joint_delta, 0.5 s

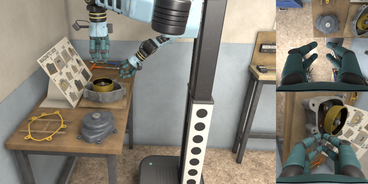R joints -19 31 -53 126 -36 -64 46, 319 -78 962, 70 8 -71, 65 34 68, 2, tips 19 -9 131, 19 10 131, -19 6 130, -19 -5 130. L joints 129 87 -121 132 -83 95 -45, 345 318 1207, 0 0 -100, 0 -100 0, 23, tips 18 20 131, 19 -19 131, -19 -20 131, -19 20 131. Torso joints 899. Base. Camera 157 1164 1520, 5 -88 -47, -100 -6 0

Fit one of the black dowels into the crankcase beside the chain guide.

R388421600480466599851498t500511495i500481491m500485492r500515492 L500500500500500500500501t500499500i500500500m500500500r500501500
